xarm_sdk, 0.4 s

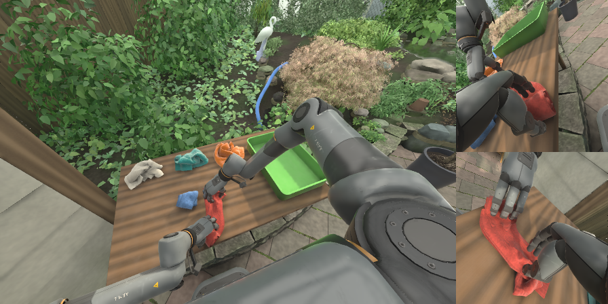R 469 -85 46, 0 0 -100, -11 99 0, 28, tips 16 25 123, 26 69 125, 6 69 125, -15 69 121. L 321 -5 35, 2 -3 -100, -56 83 -4, 66, tips 17 -6 123, 27 -90 125, 6 -88 124, -16 -87 121. Base. Camera 125 -26 746, 64 -23 -73, -33 -94 0
right.set_servo_cartesian([469.0, -85.0, 46.0, -179.8, -0.2, -174.0])
right.set_gripper_position(248)
right.move_thumb(16.5, 24.8, 123.3)
right.move_index(25.5, 69.0, 124.6)
right.move_middle(5.6, 69.5, 124.7)
right.move_ring(-14.6, 69.2, 120.9)
left.set_servo_cartesian([320.5, -5.2, 35.5, -177.9, 0.3, -146.1])
left.set_gripper_position(589)
left.move_thumb(17.0, -6.0, 123.3)
left.move_index(27.5, -89.8, 125.1)
left.move_middle(5.6, -88.3, 124.3)
left.move_ring(-16.2, -87.1, 121.2)
base.move(0.0, 0.0, 0.0)

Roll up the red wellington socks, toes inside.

right.set_servo_cartesian([464.6, -110.8, 74.9, -179.9, -0.5, -183.3])
right.set_gripper_position(322)
right.move_thumb(16.4, 20.0, 123.2)
right.move_index(25.6, 72.9, 124.5)
right.move_middle(5.6, 73.1, 124.7)
right.move_ring(-14.7, 73.1, 120.9)
left.set_servo_cartesian([312.4, 0.8, 42.1, -172.9, 0.6, -148.8])
left.set_gripper_position(483)
left.move_thumb(17.0, -12.0, 123.5)
left.move_index(27.2, -83.0, 124.8)
left.move_middle(5.6, -81.3, 124.3)
left.move_ring(-16.1, -81.2, 121.2)
